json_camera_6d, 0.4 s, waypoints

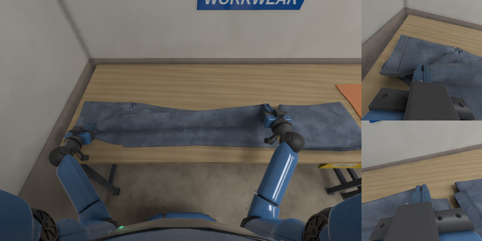R 390 -60 759, 0 -61 79, 100 0 0, 5. L -437 27 806, 0 -47 88, 100 0 0, 5. Base. Head 0 55. Camera 1535, 0 -57 -82
{"right": {"position": [0.390, -0.060, 0.759], "rotation": [0.003, -0.792, -0.611, 1.000, 0.004, -0.001], "gripper": 0.005}, "left": {"position": [-0.437, 0.027, 0.806], "rotation": [-0.004, -0.884, -0.467, 1.000, -0.002, -0.005], "gripper": 0.005}, "base": [0.000, 0.000, 0.000], "head": [0.000, 0.958]}

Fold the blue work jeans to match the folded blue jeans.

{"right": {"position": [0.386, -0.110, 0.762], "rotation": [-0.003, -0.759, -0.652, 1.000, 0.010, -0.017], "gripper": 0.000}, "left": {"position": [-0.440, 0.028, 0.806], "rotation": [0.002, -0.885, -0.466, 1.000, -0.002, 0.007], "gripper": 0.000}, "base": [0.000, 0.000, 0.000], "head": [0.002, 0.959]}
